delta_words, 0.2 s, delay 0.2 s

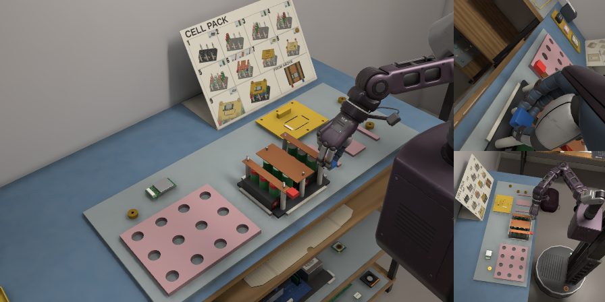R 211 737 820, -10 99 6, -78 -4 -62, 14, tips 12 26 104, 20 53 105, 5 53 105, -8 36 47, -18 35 43. Base. Camera 1708, -3 65 76, 100 4 0

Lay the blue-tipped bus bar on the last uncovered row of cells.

R down 11 tipaway 0 close 14t503525489i498486495m500487494r500499500l500500500 B500500500
